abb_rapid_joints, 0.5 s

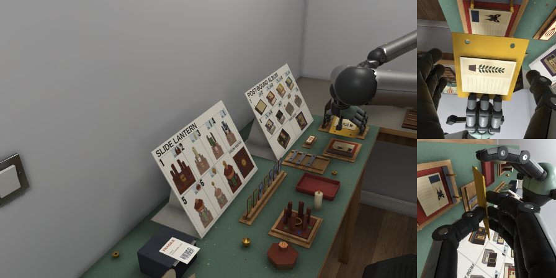R joints 89 69 -108 122 -20 28 62, 441 -81 164, 1 90 -43, 0 43 90, 0, tips 0 -9 145, 23 6 147, 0 6 147, -23 7 147. L joints 102 40 -109 122 -38 9 -7, 440 -15 140, -2 -62 -79, 100 -2 -1, 115, tips 0 67 145, 23 -66 146, 0 -66 147, -23 -66 147. Torso joints 709. Base. Camera 214 1349 785, 47 -75 -47, -86 -51 -5
T_ROB_R: MoveAbsJ [88.7,68.7,-107.8,122.0,-19.7,27.7,61.6], vmax, fine, tool0;
T_ROB_R: g_MoveTo 0.0;
T_ROB_R: Set_thumb [0.0,-9.4,145.0];
T_ROB_R: Set_index [23.0,6.5,147.0];
T_ROB_R: Set_middle [0.0,6.2,147.1];
T_ROB_R: Set_ring [-23.0,6.9,146.6];
T_ROB_L: MoveAbsJ [102.4,40.3,-109.3,121.7,-37.8,8.7,-7.1], vmax, fine, tool0;
T_ROB_L: g_MoveTo 115.3;
T_ROB_L: Set_thumb [0.0,67.1,145.3];
T_ROB_L: Set_index [23.0,-66.0,146.5];
T_ROB_L: Set_middle [0.0,-65.9,146.7];
T_ROB_L: Set_ring [-23.0,-66.2,146.7];
Set_torso [708.7];
Set_base [0.0,0.0,0.0];

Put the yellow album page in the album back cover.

T_ROB_R: g_MoveTo 0.1;
T_ROB_R: Set_thumb [0.0,-4.4,143.0];
T_ROB_R: Set_index [23.0,3.9,146.0];
T_ROB_R: Set_middle [0.0,0.9,144.7];
T_ROB_R: Set_ring [-23.0,4.2,145.4];
T_ROB_L: MoveAbsJ [100.9,38.8,-109.5,121.0,-37.0,7.1,-7.4], vmax, fine, tool0;
T_ROB_L: g_MoveTo 115.5;
T_ROB_L: Set_thumb [0.0,66.6,145.3];
T_ROB_L: Set_index [23.0,-66.6,146.5];
T_ROB_L: Set_middle [0.0,-65.3,146.6];
T_ROB_L: Set_ring [-23.0,-66.8,146.7];
